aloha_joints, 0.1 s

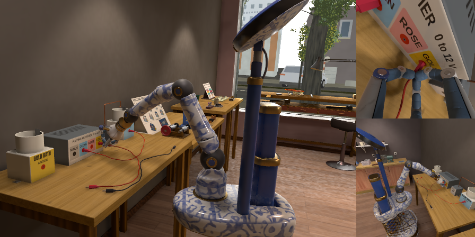R joints 10 21 -17 105 20 11 45, 620 -250 912, 63 -31 -71, -6 -93 36, 2, tips 0 -10 132, 6 3 129, -8 7 133. Torso joints 383. Base. Camera 207 1230 1374, 1 -98 -20, -100 -2 4
[0.167, 0.364, -0.292, 1.832, 0.351, 0.187, 0.778, 0.02, 0.000, -0.010, 0.132, 0.006, 0.003, 0.129, -0.008, 0.007, 0.133, 0.383, 0.000, 0.000, 0.000]

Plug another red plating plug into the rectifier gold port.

[0.167, 0.362, -0.293, 1.833, 0.351, 0.189, 0.778, 0.17, 0.000, -0.021, 0.133, 0.016, 0.010, 0.132, -0.019, 0.010, 0.133, 0.383, 0.000, 0.000, 0.000]
